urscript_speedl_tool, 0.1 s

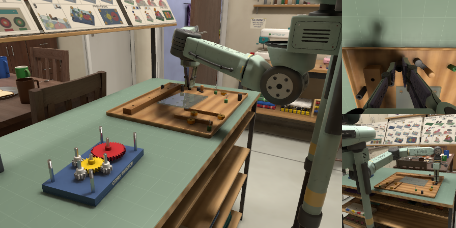R 95 347 1322, 0 100 0, 88 0 -47, 15. Base. Camera 384, 0 36 93, 100 0 0

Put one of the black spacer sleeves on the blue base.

speedl(in_tool([-0.062, 0.015, -0.120, 0.00, 0.00, 0.00]), a=5)
rq_move(236)
set_base([0.000, 0.000, 0.00])
